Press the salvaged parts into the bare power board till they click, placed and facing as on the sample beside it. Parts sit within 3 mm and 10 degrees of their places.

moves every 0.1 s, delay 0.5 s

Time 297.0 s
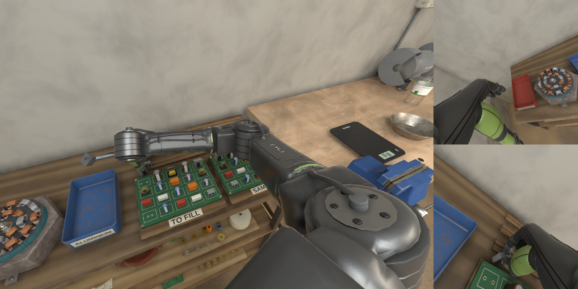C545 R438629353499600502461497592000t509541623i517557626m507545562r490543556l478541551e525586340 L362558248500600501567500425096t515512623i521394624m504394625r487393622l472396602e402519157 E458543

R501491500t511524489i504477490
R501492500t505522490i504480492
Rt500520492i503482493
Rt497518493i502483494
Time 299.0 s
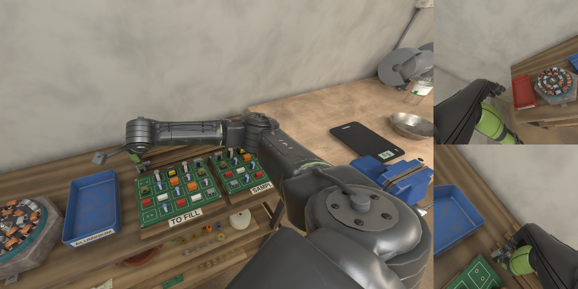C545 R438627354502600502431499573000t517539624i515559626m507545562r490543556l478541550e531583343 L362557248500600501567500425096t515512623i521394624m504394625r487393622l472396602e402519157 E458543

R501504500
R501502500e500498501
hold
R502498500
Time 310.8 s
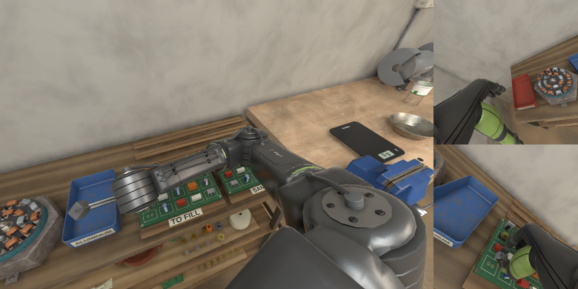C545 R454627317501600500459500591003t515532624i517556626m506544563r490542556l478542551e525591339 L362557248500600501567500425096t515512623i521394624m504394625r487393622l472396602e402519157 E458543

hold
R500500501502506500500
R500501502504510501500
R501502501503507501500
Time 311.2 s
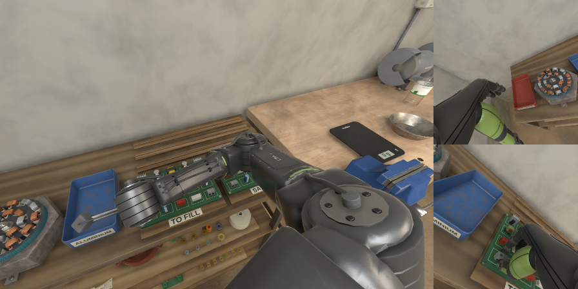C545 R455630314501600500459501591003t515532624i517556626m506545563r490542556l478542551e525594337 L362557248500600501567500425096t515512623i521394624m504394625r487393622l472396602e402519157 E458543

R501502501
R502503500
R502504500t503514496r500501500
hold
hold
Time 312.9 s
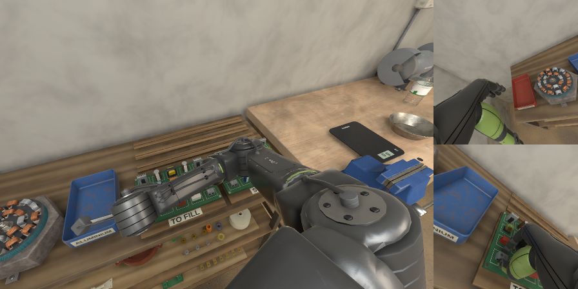C544 R454634316499600504467496594002t515533624i516555626m506545563r490543556l478542551e523597336 L362557248500600501567501425096t515512623i521394624m504394625r487393622l472396602e402519158 E458543

R502501501
R502498501
R502496501
hold
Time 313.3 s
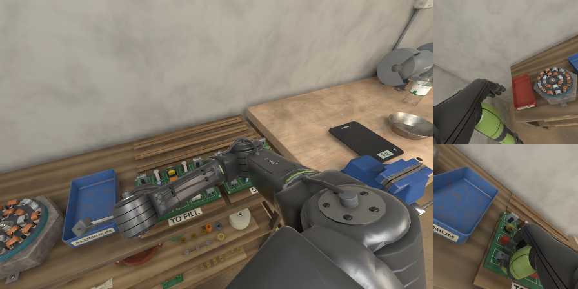C544 R454634316498600505468495594001t515534623i516555626m506545563r490543556l478542551e523597336 L362557248500600501567501425096t515512623i521394624m504394625r487393622l472396602e401519158 E458543

R501496500
hold
hold
R502498499500499500500t503527489i505473486
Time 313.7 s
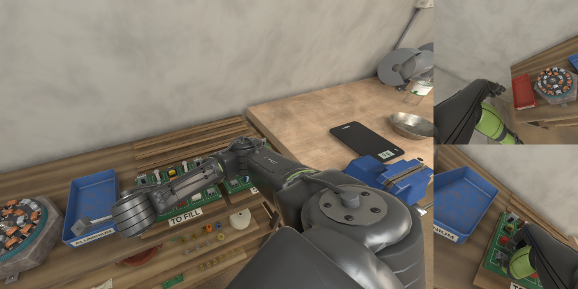C545 R454633315500600504468496595002t515533624i516555626m506545563r490543556l478542551e523596336 L362558248500600501567500425096t515512623i521394624m504394625r487393622l472396602e402519158 E458543

R502499498501497500500t501510497i502490496
R502499498t500499500i500501500
Rt500497500i500503500
Rt500494500i499504500
Rt500487500i499514499m500499505r500499502l501498502
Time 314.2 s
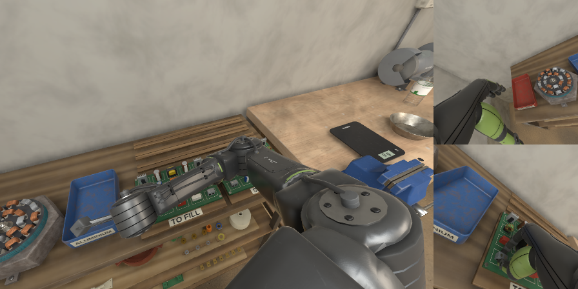C545 R455633315500600504468496595002t515533624i517555626m506545563r490543556l478542551e523596335 L362557248500600501567500425096t515512623i521394624m504394625r487393622l472396602e402519157 E458543

R502495500t500492500i498515498m500499504r500498506l500499503
R503490501t500496500i499509499m500499508r500499504l501498506
R508482506i500501500m500500506r500499503l500499504e502481510
R514474511t500501501i500498501m500500506r500500502e508466518
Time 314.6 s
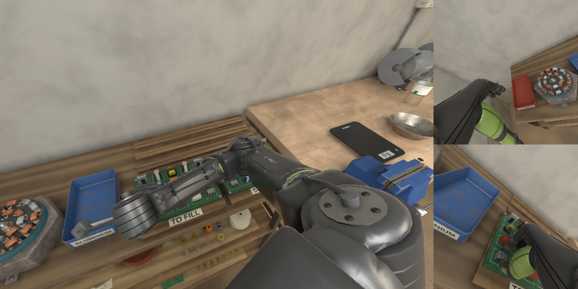C545 R455633315500600505465495594005t515532624i517558626m506545563r490543556l478542551e523596336 L362557248500600501567500425096t515512623i521394624m504394625r487393622l472396602e402519157 E458543

R523468518499500500500m500500502l500500502e520455522
R530467523m500500502r500500502e532450521
R535472526r500500502e543456516
R537480528499501500500r500500502l501500501e551471508
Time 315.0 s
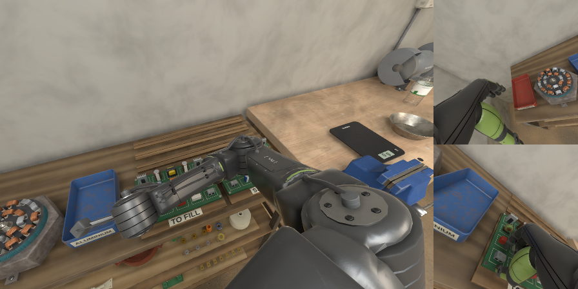C545 R455631315500600505465495594021t515522624i515572625m506544568r490541561l478540554e523595336 L362557248500600501567500425096t515512623i521394624m504394625r487393622l472396602e402519157 E458543

R538490529r500500502e556484501
R538496529l500500501
R538499529499500499500
R538499529
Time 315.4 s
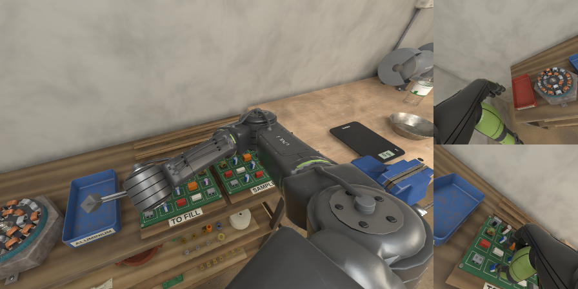C545 R464619322500600504465496594019t515523625i515571626m506543573r490541563l478539558e531578345 L362557248500600501567500425096t515512623i521394624m504394625r487393622l472396602e402519157 E458543

R538499529
R538499529500501500500
R538499529
R538499528
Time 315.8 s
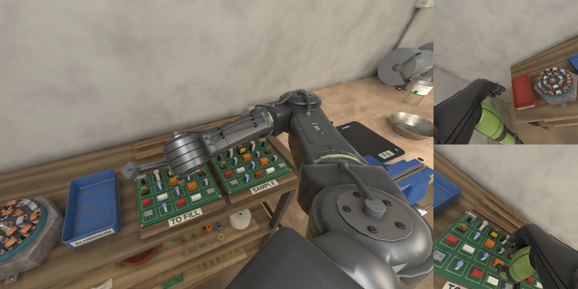C545 R479614334500600503466497594019t515523625i515571626m506543574r490541565l479539559e555568346 L362557248500600501567500425096t515512623i521394624m504394625r487393622l472396602e402519157 E458543

R538499528499500499500
R537499528
R532500524
R527501520500501500500
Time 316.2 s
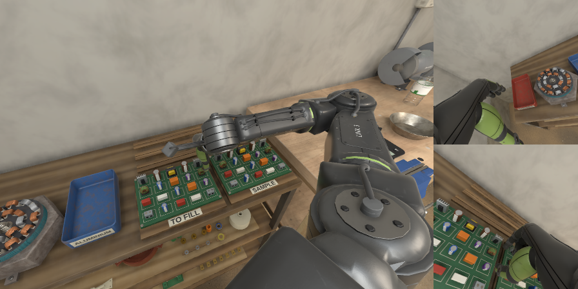C545 R494614347501600502467498594019t515523625i515571626m506543574r490541565l478539559e578564338 L362557248500600501567500425096t515512623i521394624m504394625r487393622l472396602e402519157 E458543

R519501514
R511501508
R505500503500500500500
hold
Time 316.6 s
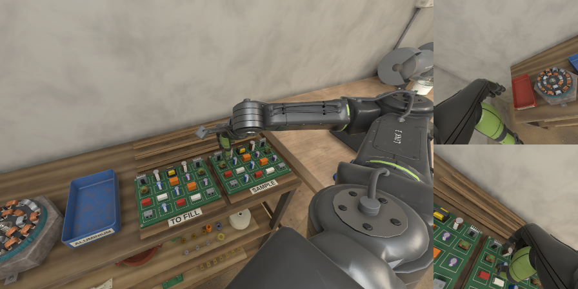C545 R510614359501600501467500594019t515523625i515571626m506543574r490541565l478539559e594560327 L362557248500600501567500425096t515512623i521394624m504394625r487393622l472396602e401519157 E458543

hold
hold
hold
hold
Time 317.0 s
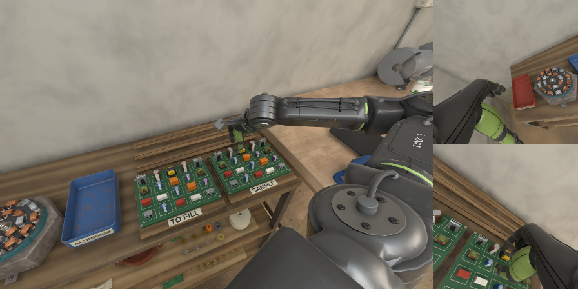C545 R518615366501600500468500595019t515523625i515571626m506543574r490541565l478539559e600557322 L362557248500600501567500425096t515512623i521394624m504394625r487393622l472396602e401519157 E458543

R499499499
hold
R499499499
hold
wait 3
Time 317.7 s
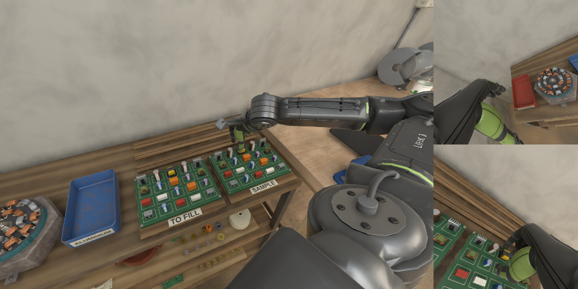C545 R519615366501600500468500595019t515523625i515571626m506543574r490541565l478539559e600557322 L362557248500600501567500425096t515512623i521394624m504394625r487393622l472396602e401519157 E458543

hold
hold
hold
hold
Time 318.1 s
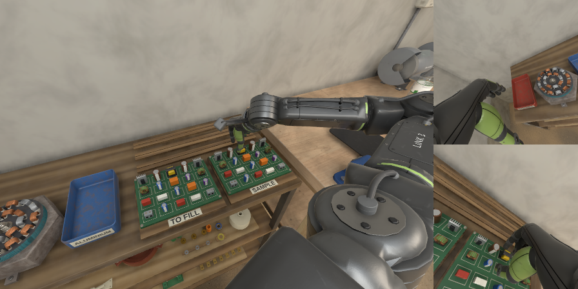C545 R518615366501600500468500595019t515523625i515571626m506543574r490541565l478539559e600557322 L362557248500600501567500425096t515512623i521394624m504394625r487393622l472396602e401519157 E458543

hold
hold
hold
hold
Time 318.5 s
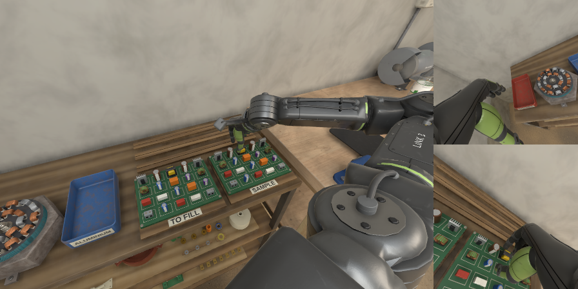C545 R518615366501600500468500595019t515523625i515571626m506543574r490541565l478539559e600557322 L362557248500600501567500425096t515512623i521394624m504394625r487393622l472396602e401519157 E458543

done
